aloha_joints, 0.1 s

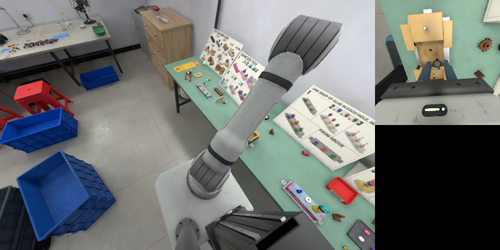R joints 69 33 120 0 27 -74, 226 -422 89, 0 -1 -100, 10 -100 1, 33. Torso joints 537. Base. Camera -12 119 757, 51 -24 -83, -42 -91 0
[1.196, 0.569, 2.095, 0.003, 0.469, -1.295, 0.30, 0.537, 0.000, 0.000, 0.000]

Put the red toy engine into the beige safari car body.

[1.233, 0.505, 2.071, 0.004, 0.558, -1.342, 0.30, 0.537, 0.000, 0.000, 0.000]
